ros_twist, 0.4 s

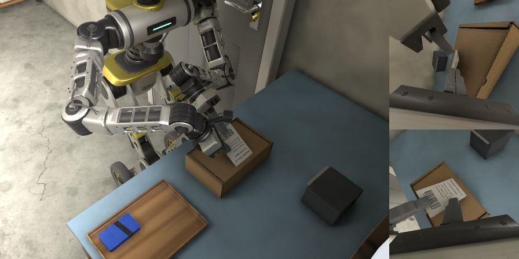R 559 -103 127, 22 58 -79, 93 -36 0, 0. L 501 -64 129, 87 7 -50, -49 -4 -87, 0. Base. Camera 979 -585 889, -51 44 -74, 63 77 2

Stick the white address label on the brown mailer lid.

right_twist: {linear: {x: 0.029, y: 0.087, z: -0.054}, angular: {x: -0.01, y: -0.01, z: 0.02}}
right_gripper: {position: 0.000}
left_twist: {linear: {x: -0.024, y: -0.002, z: -0.074}, angular: {x: 0.00, y: 0.00, z: 0.00}}
left_gripper: {position: 0.000}
cmd_vel: {linear: {x: 0.000, y: 0.000}, angular: {z: 0.000}}
